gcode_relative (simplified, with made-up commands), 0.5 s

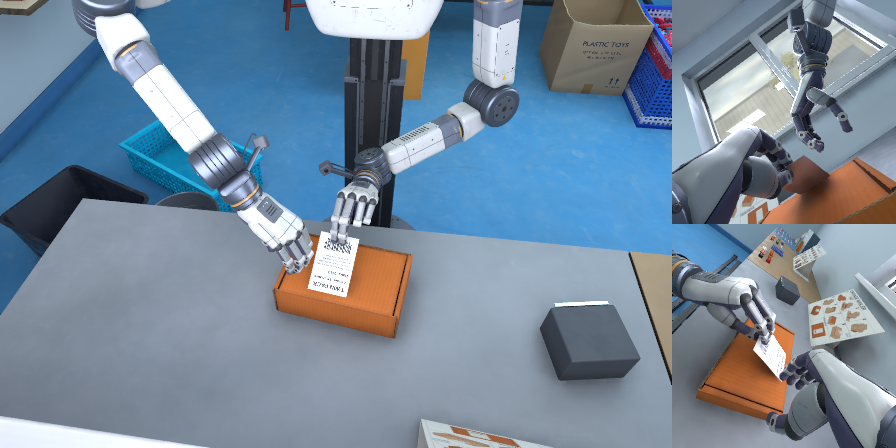R 531 -111 898, 0 -1 -100, 31 95 -1, 48, tips 15 16 124, 21 78 125, 4 79 125, -13 79 122, -27 80 109. L 480 -16 893, 88 -12 -47, -46 6 -88, 0, tips 15 -42 123, 23 -52 125, 6 -52 125, -10 -43 56, -22 -42 51. Base. Camera 1093 75 1608, -67 -11 -74, -14 99 -1

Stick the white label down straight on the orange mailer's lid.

T1 G91 G1 X10.6 Y70.1 Z-32.6 A-0.1 B0.2 C0.1 S42.3
T1 M100 (thumb) 0.1 0.8 0.0
T1 M100 (index) 0.0 -1.5 0.0
T1 M100 (ring) 0.0 -1.0 0.0
T1 M100 (little) 0.0 -1.7 0.0
T2 G91 G1 X-11.3 Y1.5 Z-26.4
